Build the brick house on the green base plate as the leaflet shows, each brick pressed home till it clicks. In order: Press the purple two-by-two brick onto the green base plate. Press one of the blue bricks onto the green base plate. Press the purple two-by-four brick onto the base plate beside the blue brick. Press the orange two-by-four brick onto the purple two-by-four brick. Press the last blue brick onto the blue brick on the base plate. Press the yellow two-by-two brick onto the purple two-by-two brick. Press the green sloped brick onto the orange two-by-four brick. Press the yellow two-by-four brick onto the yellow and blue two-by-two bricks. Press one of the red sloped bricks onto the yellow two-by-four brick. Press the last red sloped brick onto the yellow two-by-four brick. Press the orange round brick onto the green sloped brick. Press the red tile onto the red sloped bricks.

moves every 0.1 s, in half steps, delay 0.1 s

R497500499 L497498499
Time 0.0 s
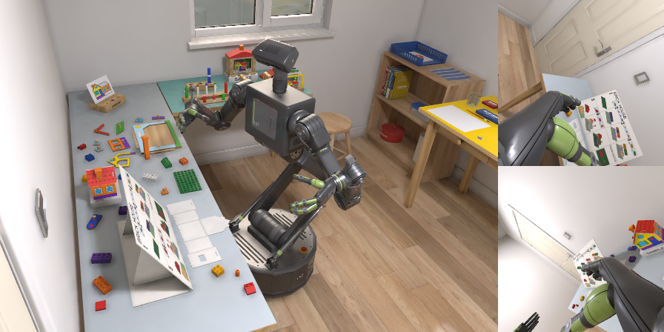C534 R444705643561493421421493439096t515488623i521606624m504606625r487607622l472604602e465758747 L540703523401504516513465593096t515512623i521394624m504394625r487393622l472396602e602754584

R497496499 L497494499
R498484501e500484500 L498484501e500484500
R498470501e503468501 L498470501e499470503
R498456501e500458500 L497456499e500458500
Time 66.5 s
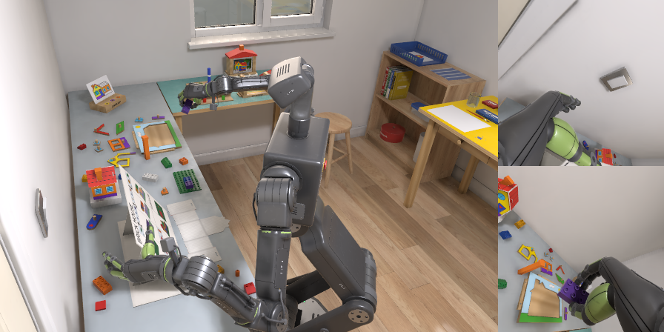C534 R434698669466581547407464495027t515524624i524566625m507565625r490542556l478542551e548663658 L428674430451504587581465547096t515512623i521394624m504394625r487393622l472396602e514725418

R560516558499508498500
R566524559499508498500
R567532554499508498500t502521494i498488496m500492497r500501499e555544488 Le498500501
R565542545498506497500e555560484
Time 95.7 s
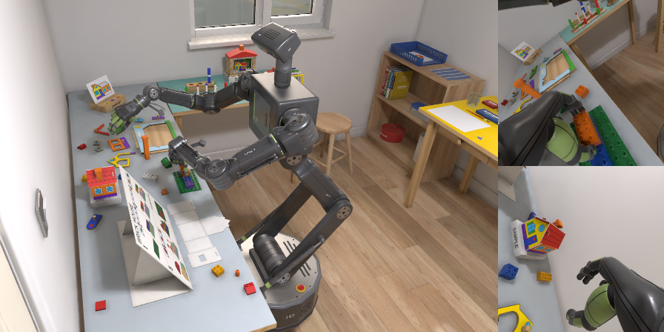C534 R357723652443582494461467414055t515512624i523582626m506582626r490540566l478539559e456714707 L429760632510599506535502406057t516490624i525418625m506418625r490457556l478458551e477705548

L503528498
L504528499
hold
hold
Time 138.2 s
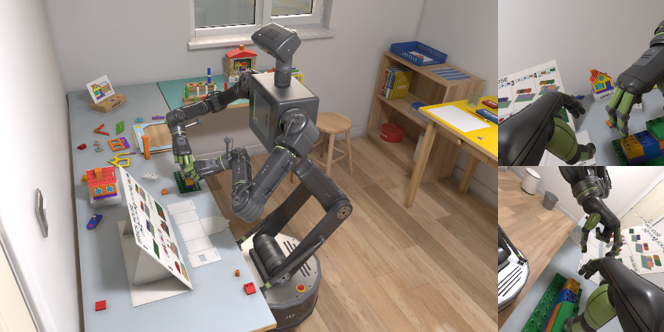C534 R436750623503599489535488407080t515499624i524594625m507594625r490540566l479539559e461715712 L444743594445582517580545540054t515488624i523419626m507419625r490460566l479461559e500717520

R503526501t501502501
R501530502
R499534503t501503501
R499536503t501504501
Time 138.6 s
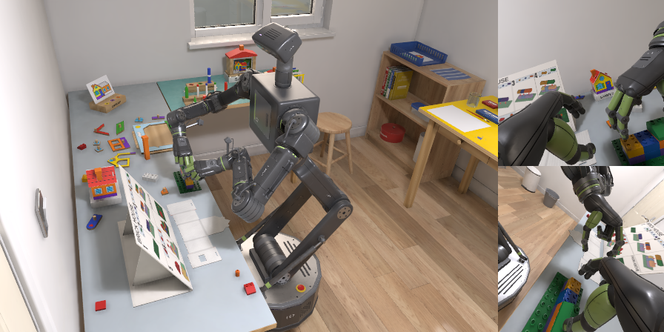C534 R436751623502600490535490407080t515498624i524594625m507594625r490540566l479539559e461715712 L444743594445582517580545540054t515488624i523419626m507419625r490460566l479461559e500717520

hold
L497500499500500500500
Rt501505501
hold
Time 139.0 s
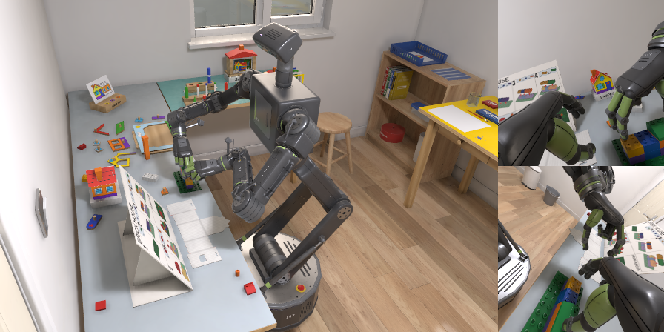C534 R436751622501600492534492406080t515498624i524594625m507594625r490540566l479539559e461715711 L445743594445582517579545540054t515488624i523419626m507419625r490460566l479461559e501717520

Rt500506501
R501528504 L494502492499500503500
R501522504 L492502479501500504500
R499516503 L491502460498498508500
R501510502t501505501 L488500440494496512500e526480457
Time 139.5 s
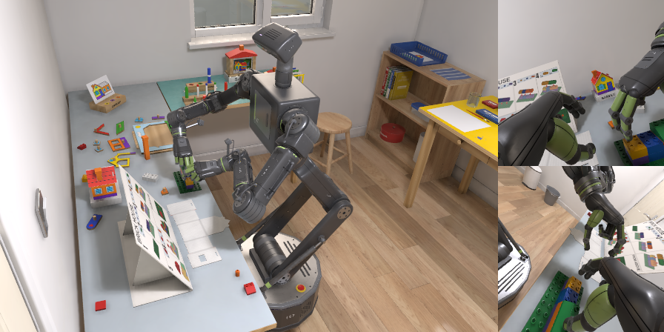C534 R436751623501600492534492406079t515500624i524594625m507594625r490540566l479539559e461715712 L444743592444581517579547540054t515488624i523419626m507419625r490460566l479461559e502717518

R502504499 L488502423488494511500e529470451
R502498499 L486500410484494511500e533466450
R502492499 L485500408480494506500e532464451
R503482501t500503500 L486500410479492498500e528462456
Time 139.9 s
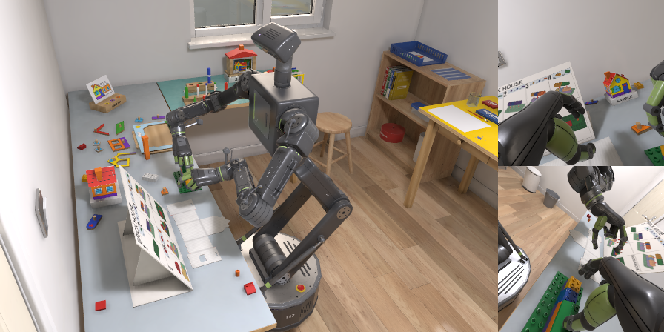C534 R436751623503599490535489407076t516503625i524594625m507594625r490540566l479539559e461715712 L440744573436577506572558538054t515488624i523419626m507419625r490460566l479461559e510709506

R503472501497500502500t500499499 L488498420484494491500e523460462
R503468501496500508500t499496499 L489496432489496488500e520460466
R503470501493500517500 L493498451493498490500e516470477
R499476503491502526500 L497498471497498492500
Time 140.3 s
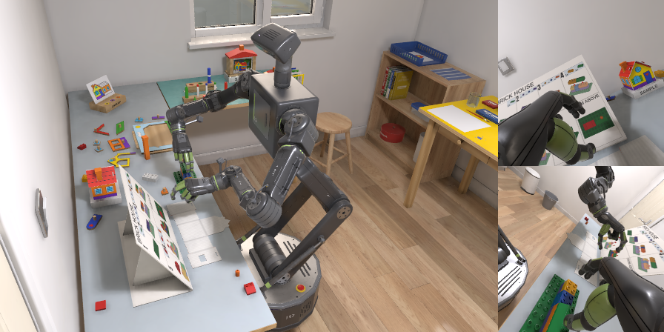C534 R436746623501599488535488407076t515503625i524594625m507594625r490540566l479539559e461713713 L438744558440580496574557535054t515488624i523419626m507419625r490460566l479461559e514703499

R499486506490504531500 L501498487
R499496506490502534500
R498500504488502535500
R497502502488502535500
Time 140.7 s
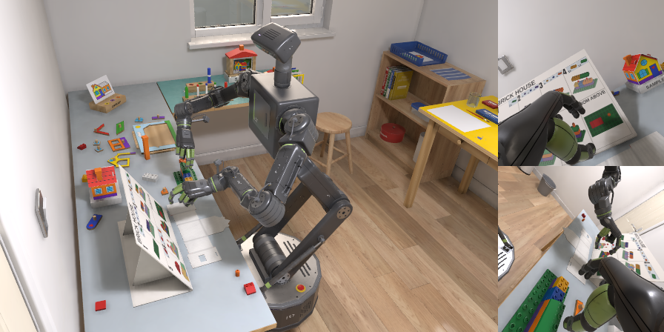C534 R434743623480596481536489407078t515501624i524594625m507594625r490540566l479539559e466710720 L437744554443582495576555535053t515488624i523419626m507419625r490460566l479461559e515700498

R498502504488502535500
R499502503488502532500
R499500503493502525500
R501498502494502516500
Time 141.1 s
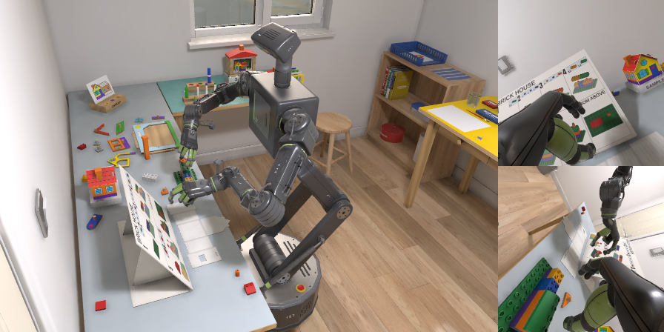C534 R433743624456586473537490408078t515501624i524594625m507594625r490540566l479539559e473708726 L437744554443582495576555535053t515488624i523419626m507419625r490460566l479461559e515700498

hold
R502500499499500503500
R502500499
hold
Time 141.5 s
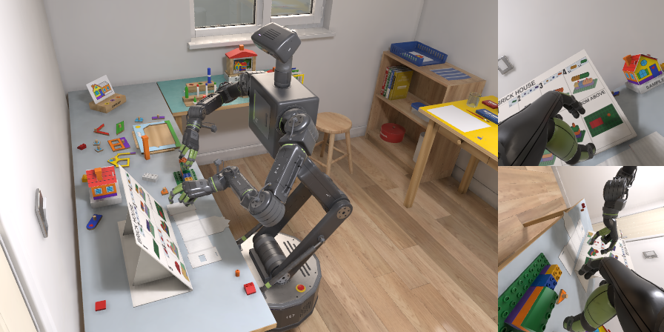C534 R432743624450582472537491408078t515501624i524594625m507594625r490540566l479539559e475708727 L437744554443582495576555535053t515488624i523419626m507419625r490460566l479461559e515700498

hold
B500496506
B500490515
B500482527
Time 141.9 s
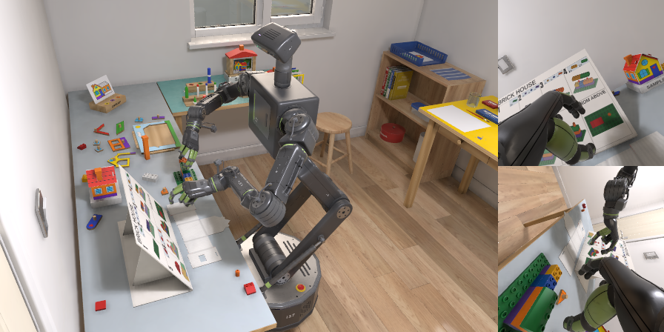C534 R432743623450582471538491408078t515501624i524594625m507594625r490540566l479539559e474708727 L438744553443582494575555536053t515488624i523419626m507419625r490460566l479461559e515700498

B500474538
B500467548
B500461556
B500456564
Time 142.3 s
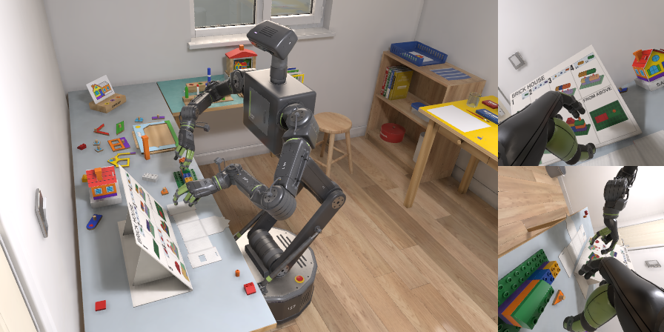C534 R428743622454582465549491413078t515501624i524594625m507594625r490540566l479539559e459708730 L442744553444582487570555545053t515488624i523419626m507419625r490460566l479461559e524700506

B501453569
B502449575
B502447577
B502446580
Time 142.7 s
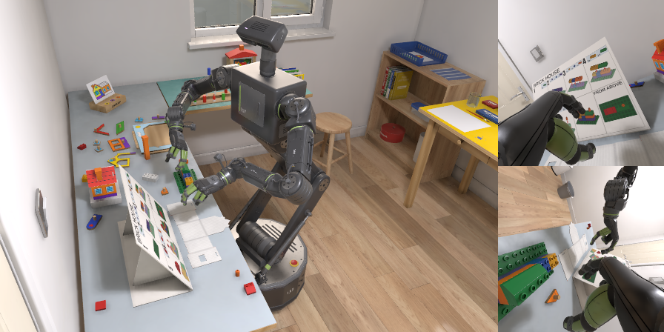C534 R420743618464582455569491428078t515501624i524594625m507594625r490540566l479539559e421708729 L450743554449582474557555561053t515488624i523419626m507419625r490460566l479461559e543700531

B502447579
B502448577
B501449574
B501453569
